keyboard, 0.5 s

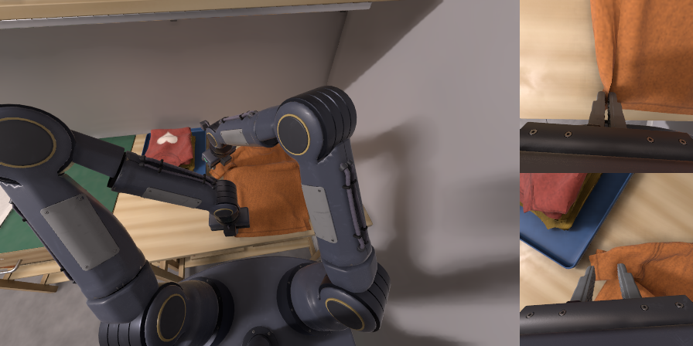R -161 581 461, -26 93 26, 70 0 72, 33. L -85 631 219, 1 100 1, 100 -1 10, 4. Base. Head -7 54. Camera 1451, 0 81 58, 100 0 0

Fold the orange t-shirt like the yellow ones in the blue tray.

R> a11 f15 w2 q1 L> z2
